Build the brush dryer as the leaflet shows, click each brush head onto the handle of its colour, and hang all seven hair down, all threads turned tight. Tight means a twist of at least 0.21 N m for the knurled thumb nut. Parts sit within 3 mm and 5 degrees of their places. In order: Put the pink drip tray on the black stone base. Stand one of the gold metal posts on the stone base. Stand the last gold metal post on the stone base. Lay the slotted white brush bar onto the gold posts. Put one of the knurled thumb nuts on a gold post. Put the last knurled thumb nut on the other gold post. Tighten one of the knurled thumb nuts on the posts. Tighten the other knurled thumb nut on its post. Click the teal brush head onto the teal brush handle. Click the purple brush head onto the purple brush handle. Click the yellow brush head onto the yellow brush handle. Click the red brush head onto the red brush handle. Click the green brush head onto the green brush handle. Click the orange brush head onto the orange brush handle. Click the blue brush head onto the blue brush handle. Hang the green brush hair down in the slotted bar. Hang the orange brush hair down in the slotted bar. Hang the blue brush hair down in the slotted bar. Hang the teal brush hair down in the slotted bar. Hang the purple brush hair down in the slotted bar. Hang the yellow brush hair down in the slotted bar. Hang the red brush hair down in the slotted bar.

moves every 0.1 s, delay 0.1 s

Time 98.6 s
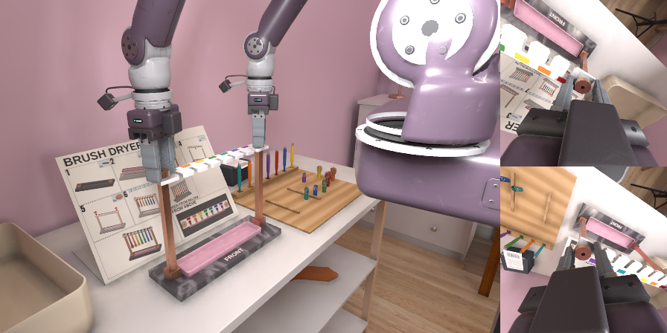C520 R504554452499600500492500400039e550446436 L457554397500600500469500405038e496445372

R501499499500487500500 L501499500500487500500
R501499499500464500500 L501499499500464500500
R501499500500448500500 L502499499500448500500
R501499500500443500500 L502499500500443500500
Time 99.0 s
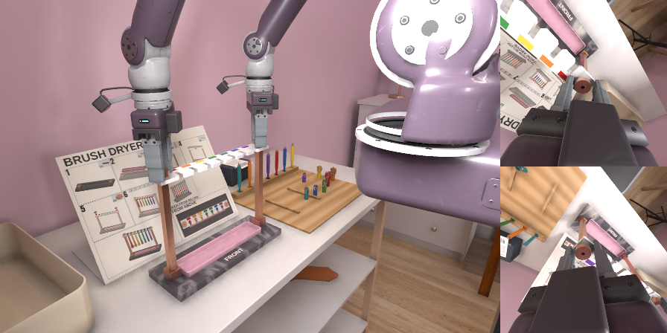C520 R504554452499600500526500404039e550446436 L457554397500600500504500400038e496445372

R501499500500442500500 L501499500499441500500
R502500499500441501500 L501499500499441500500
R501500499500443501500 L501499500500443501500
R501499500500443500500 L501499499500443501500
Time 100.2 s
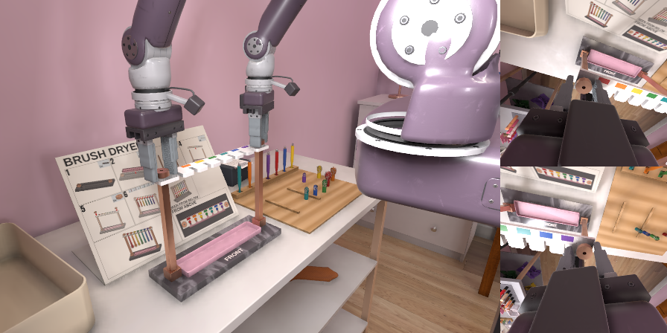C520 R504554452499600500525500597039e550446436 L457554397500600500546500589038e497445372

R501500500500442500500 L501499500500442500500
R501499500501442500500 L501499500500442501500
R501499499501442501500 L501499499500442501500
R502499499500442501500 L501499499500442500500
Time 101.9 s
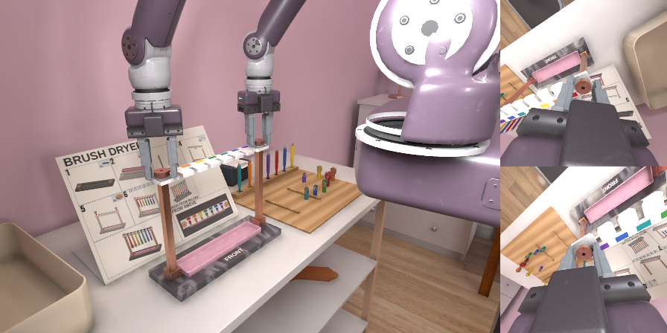C520 R504554452500600500410500457032e550446436 L457554397500600500402500479031e497446372

hold
R501499500500504500493 L501499499500504501493
R501499500500523500500 L501499499501522500500
R501500499500544500493 L501499500501542500493
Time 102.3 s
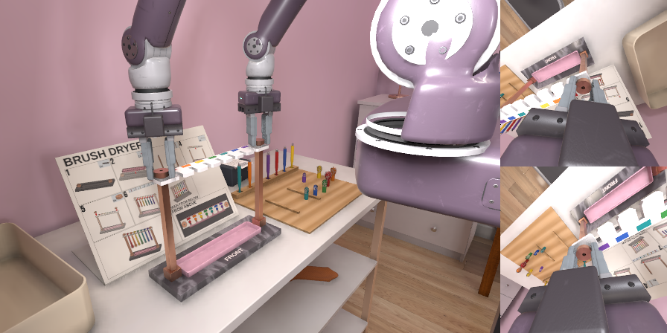C520 R504554452499600500407499463029e550445436 L457554397500600500401500485029e497445372

R501500499500553500500 L502499500500551500500
R501499500500554500500 L502499500500552500500
R501499500499555500500 L501499500500553500500
R501499500499554500500 L501499500500552500500
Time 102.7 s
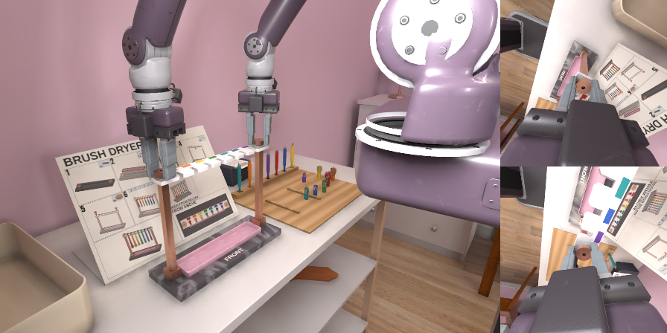C520 R504554452499600500405499531029e550445436 L457554397499600500413499549028e497445372

R502500500500555499500 L501499499500553500500
R502500499500555499500 L501499499500553500500
R502500499499556500500 L501499500500553500500
R502499499499555500500 L501499500500553500500
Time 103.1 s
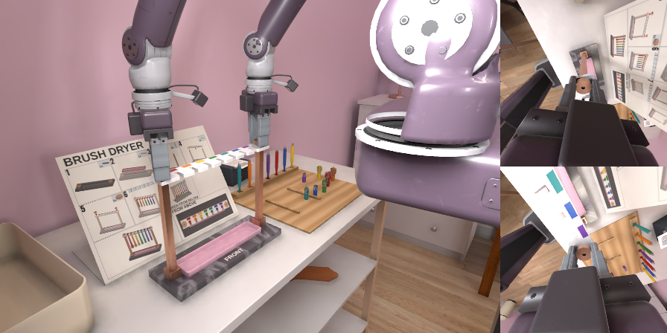C520 R504554452499600501458499591029e550445436 L457554397499600500473500596028e497445372

R501499499499555500500 L502499500500553500500
R501500499499556500500 L502499500500553500500
R501499499499555500500 L502499500500553500500
R501499499499554500500e500503500 L501499500500552500500
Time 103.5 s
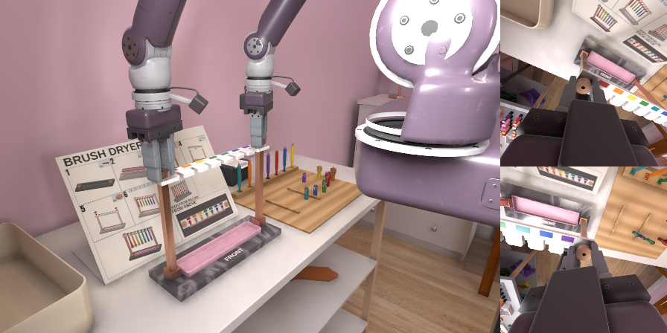C520 R504554452499600501539500592029e550445436 L457554397499600500550500586029e497445372

R501499498499555500500 L501499500500552500500
R501499498499556500500 L501499500500553500500
R500499499499557500500 L501499500500554500493
R500499499500555500500 L501499500500553500500
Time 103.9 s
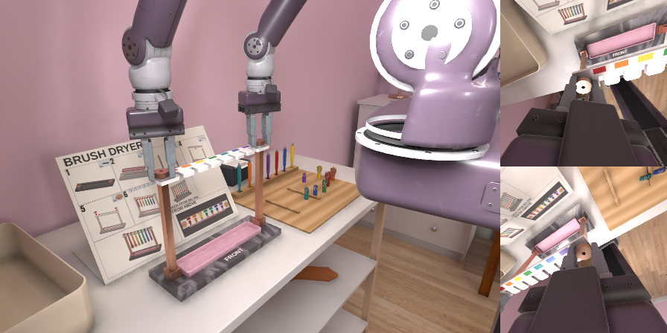C520 R505554452499600500594500534029e550446436 L457554397500600500597500525027e497446372

R501499499500555500500 L501499500500554500500
R501499499500556501500 L502499500500554500493
R501499500500556500500 L502499500500554500493
R502499500500556500500 L501499499500554500500
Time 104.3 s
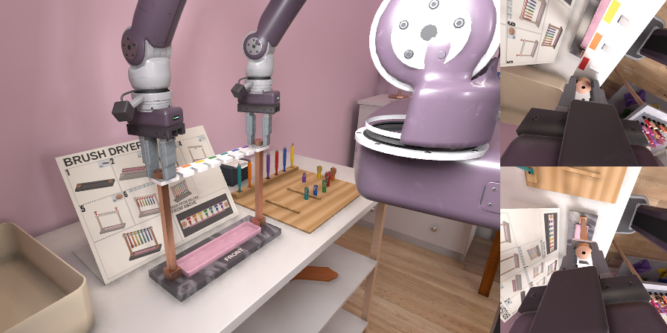C520 R504554452499600500589501455029e550446436 L457554397500600500586500449028e497446372

R502499500500554500493 L501499499500553500500
R502500500500550500500 L501499500500548500500
R502500499500534500500 L502499500500531500500
R502499499500514500500 L501499500500512500500
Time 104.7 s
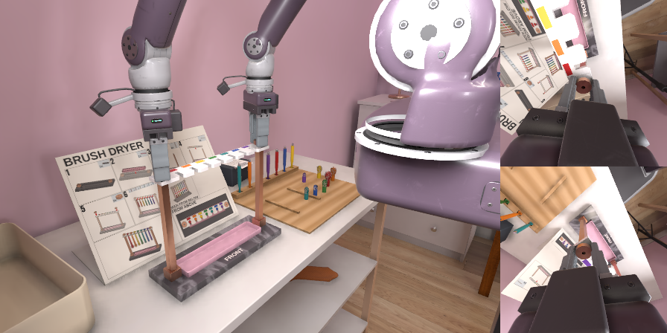C520 R504554452499600500530501405030e550445436 L457554397500600500526500403028e497446372

L501499500500504500500
R501499499 L500499500500501500493
hold
Le497496502
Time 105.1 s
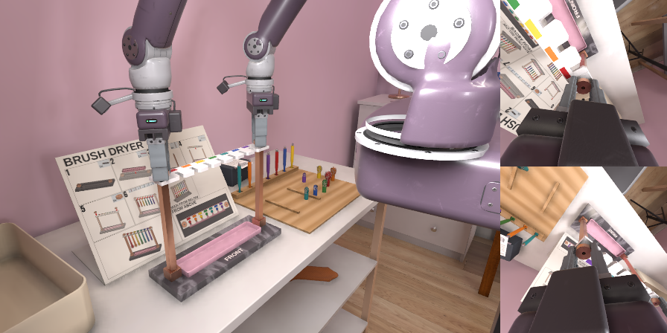C520 R504554452499600501518501402028e550445436 L457554397500600500516500401027e497446372

hold
hold
hold
R501499499499500500514 L501499500501500501515
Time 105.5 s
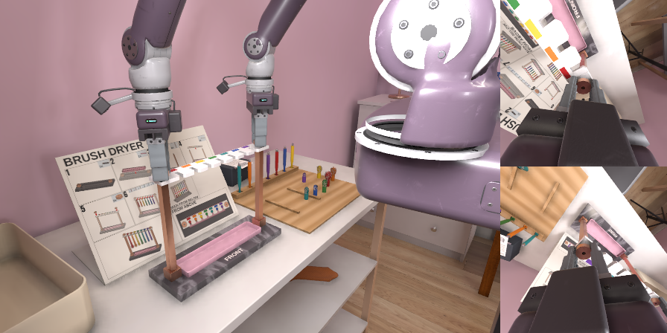C520 R504554452499600500518501402028e550445436 L457554397500600499516499401027e497446372

hold
R501499499
L501499500500501500500
hold
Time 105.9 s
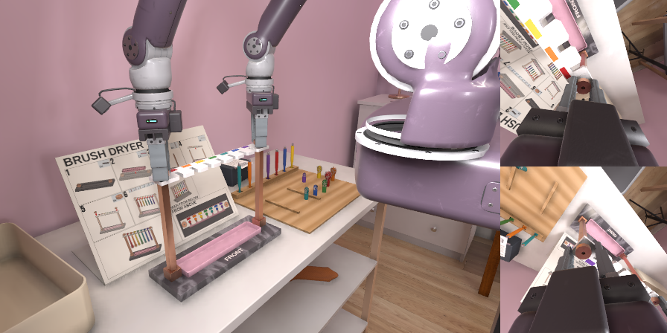C520 R504554452499600500518500402042e550445436 L457554397500600500516500401027e497446372

L501499499500500500500
R502494500501499500500 L501493499
R504483500 L501483499500499500500
R514487504502494499500 L498474493501491501500
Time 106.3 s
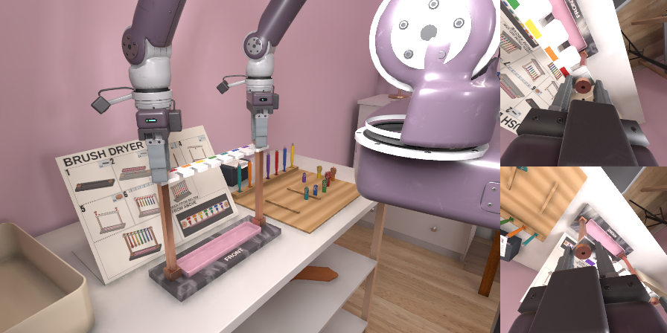C520 R504553452499600500518500402042e550445436 L457553397500600500515500401042e497445372

R532506510505487496500 L492467483501478503500
R544524515508482494500 L487464475501465504500
R546533518508480494500 L483466470502457505500
R542538525508479493500 L482469467503454505500
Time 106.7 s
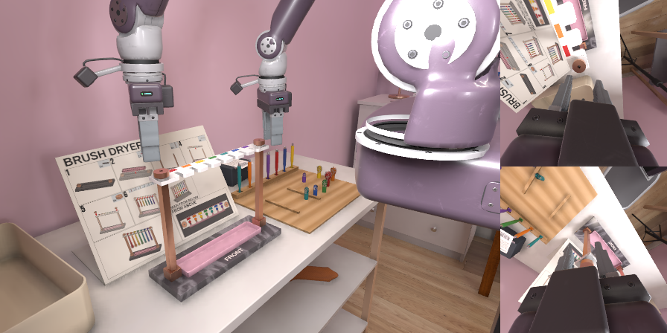C520 R516555456503600507535506406042e554443436 L454540391496600501544503410042e502437365

R534539534508479493500 L481469466504453505500
R527539540507479492500 L481470466505453504500
R524539543507480492500 L481472466506453504500
R523540543507481492500 L481473465507453505500
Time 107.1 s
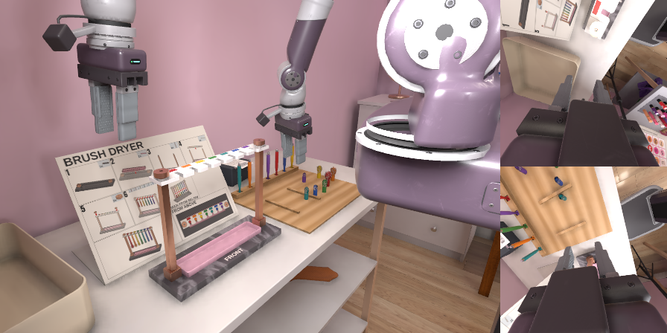C520 R531572470510598520562509422042e552453444 L445527377487599502591512460042e506430355

R522538541507482491500 L482473465508453505500
R520535537506484492500 L482474466509454504500
R516530531505486493500 L483477469509457504500
R513526526504488494500 L485481472508463504500
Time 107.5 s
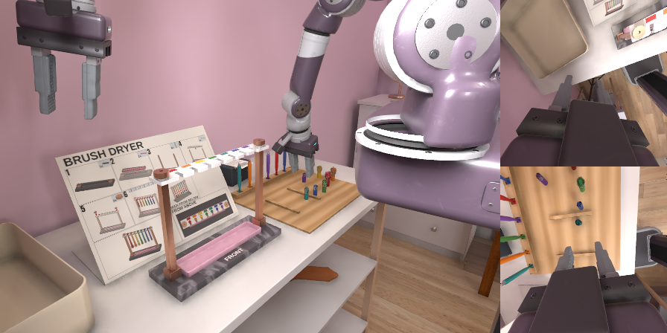C520 R540588488516594531581505442042e552470454 L437516362479598503594519529042e509427348

R510520521504491495500 L489486479507473503500
R508514515503494497500 L493491486505482502500
R505509509502496498500 L496495491502489501500
R503505505 L499497495501494500500
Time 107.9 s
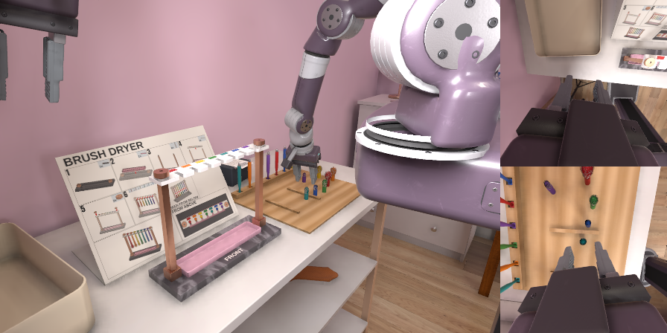C520 R544598497518591537589501454042e553481459 L432509353473596504572517568042e510425344

R502502502501499500500 L500498498
hold
hold
hold
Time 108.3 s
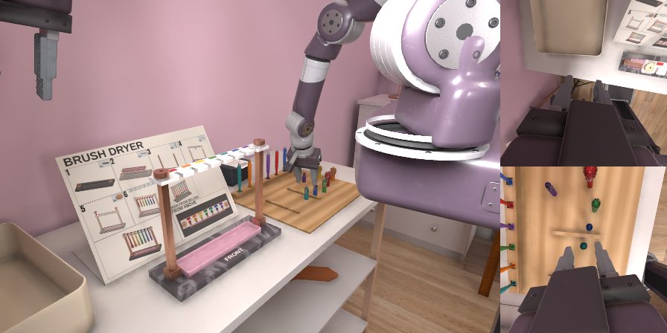C520 R545599499519590538590500456042e554483459 L431509351473596503568516572042e509426343

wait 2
R501499501
hold
R501500500
hold
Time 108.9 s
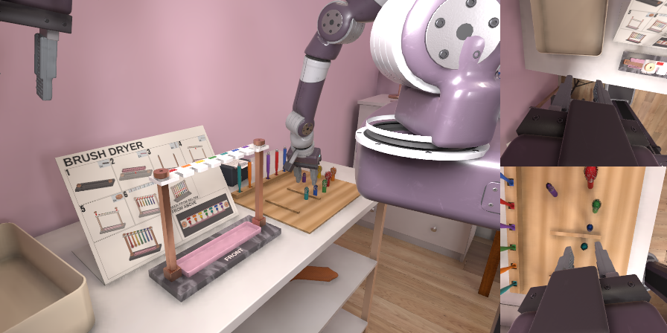C520 R545599499518590539590501456042e554483459 L431509351473596503568516572042e509426343

hold
R501499500500500500489
hold
R501499499
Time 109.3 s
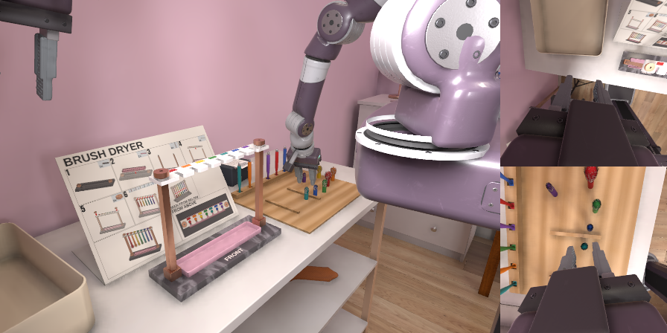C520 R545599499519590539590501456031e554483459 L431509351473596503568516572042e509426343

hold
R501500500
R501506501
R502512502
R503516503
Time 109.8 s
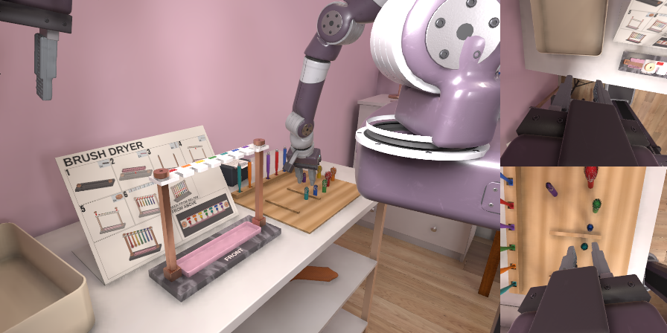C520 R545600499519590539590500456031e554484459 L431509351473596503568516572042e509426343

R503517503
R502513502501500501500
R502509502
R501506502
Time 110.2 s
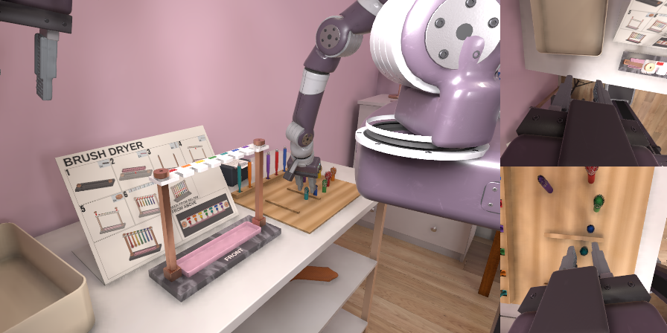C520 R545608501519590539590501456031e554491460 L431509352473596503568516572042e509426343

R501506501
hold
hold
hold
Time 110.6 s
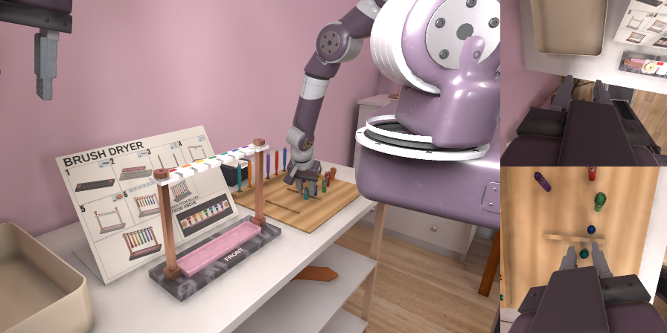C520 R545610501518590539590501456031e554494461 L431509352473596503568516572042e509426343

hold
R501499500500499500469
hold
hold
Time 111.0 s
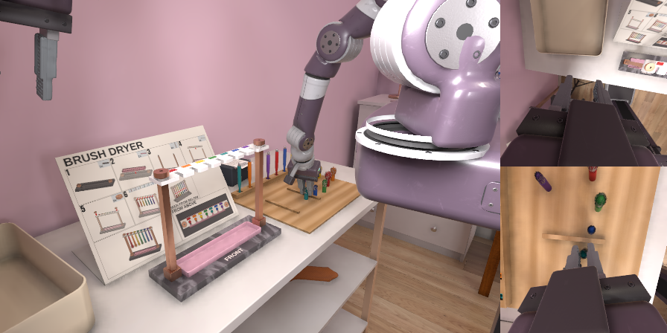C520 R545610501518590539590501456016e554494461 L431509351473596503568516572042e509426343

R501500499
R500494499
R497483500500498500500
R486474502499493500500
R470469504498485500500
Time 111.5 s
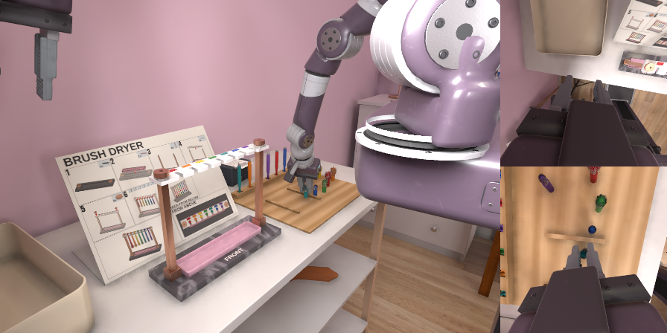C520 R545607501517590540591501458015e554491460 L431509352473596503568516572042e509426343

R457468505497479500500
R450468506497475500500
R447469506498473501500
R447470506499473501500
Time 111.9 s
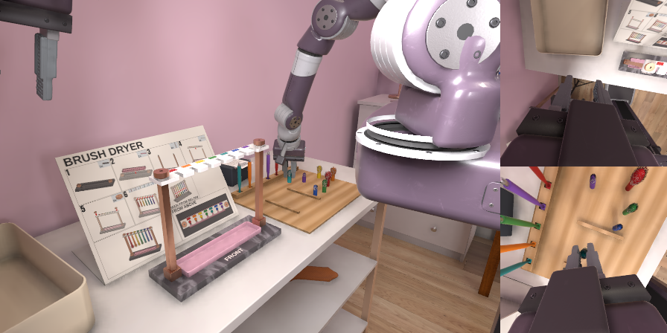C520 R525592504504592540600500490015e548477459 L431509351473596503568517572042e509426343

R446470507500472501500
R446471507501472501500
R449475506502474502500
R454480505502477502500
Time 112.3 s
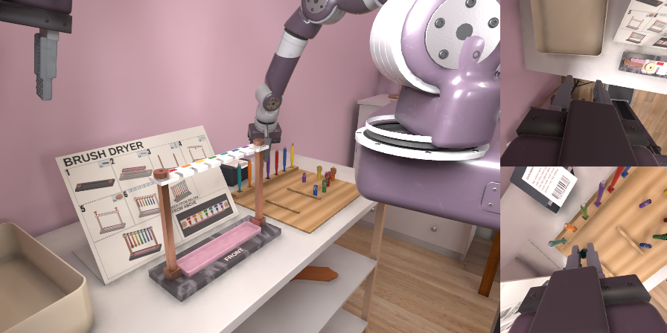C520 R504581506490592539596500527015e543471460 L431509351473596503568517572042e509426343

R465488504502482501500
R480499503502489501500
R491504502501495501500
R498503500
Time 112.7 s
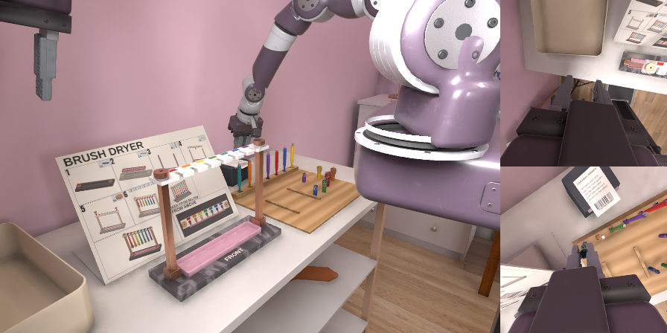C520 R488576508478590537586499551015e539472460 L431509351473596503568516572042e509426343

hold
hold
hold
hold
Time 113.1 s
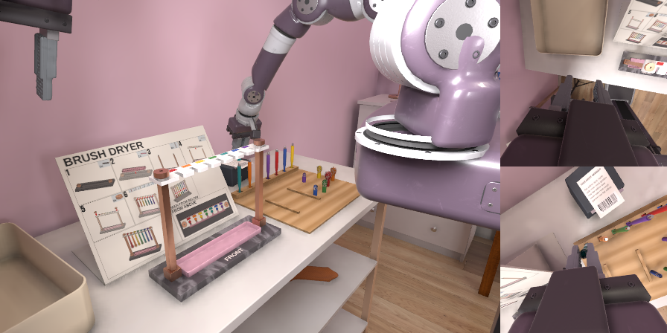C520 R488577508478590537585500552015e539473460 L431509351473596503568516572042e510425343

R502504501501500501500
R502509502501499502500
R502509501
R501507500
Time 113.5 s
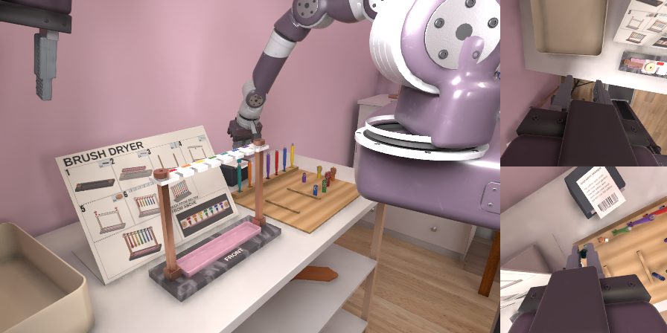C520 R488580508476590538585501553015e539475461 L431509351473596503568516572042e509426343

R502507499
R502509499
R502510499
R503512499
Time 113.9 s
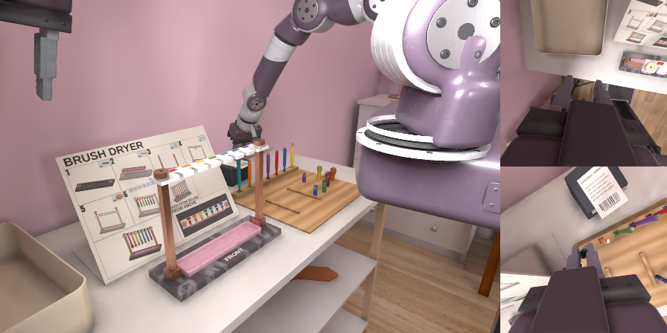C520 R488581508475589538585501553015e539477461 L431509351473596503568516572042e509425343

hold
L501499501
R503501499
R503497499
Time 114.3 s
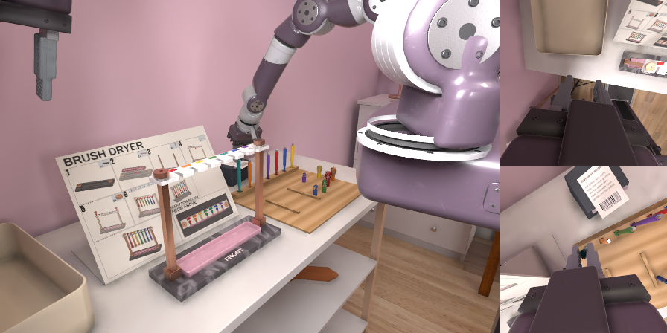C520 R488582508475589538585501553015e539478461 L431509351473596503568516572042e509426343

hold
R502499500
hold
R502499499
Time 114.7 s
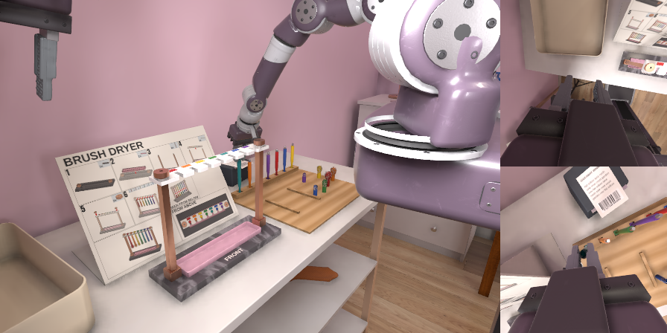C520 R488582508476590538585501553015e539477461 L431509352473596503568516572042e509426343

hold
hold
R501500500500500500513
hold
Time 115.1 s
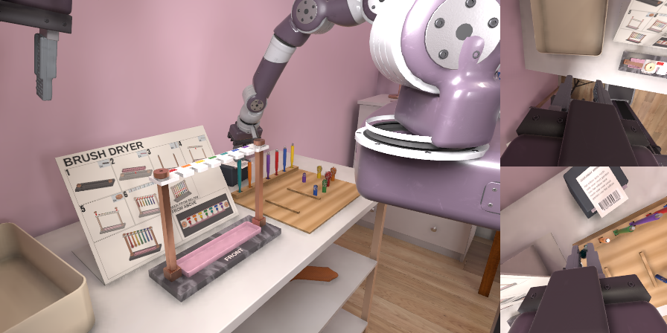C520 R488582508476590538585501553015e539477461 L431509351473596503568516572042e509426343

hold
hold
R502497499
R503489497
R506481494
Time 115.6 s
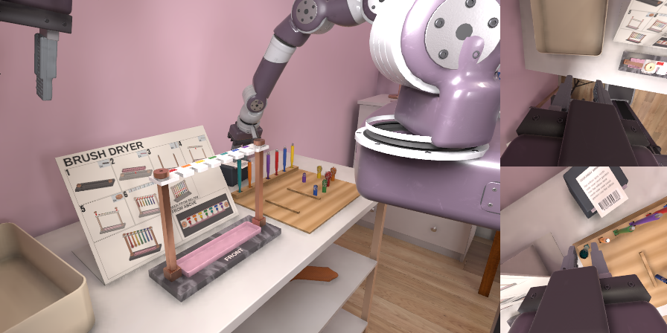C520 R488582508476590538585501553028e539477461 L431509351473596503568516572042e510425343

R515475486
R526475478500499500500
R540481476500497499500
R551492479499495499500
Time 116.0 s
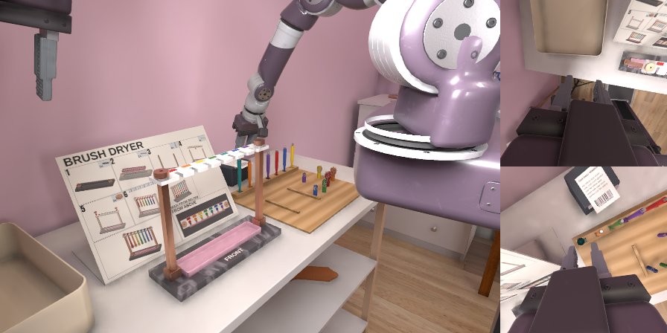C520 R494572503475589538585501553028e544466457 L431509351473596503568516572042e510425343

R557504491499495499500
R557514505499495499500
R553521517499495499500
R549524525499496499500
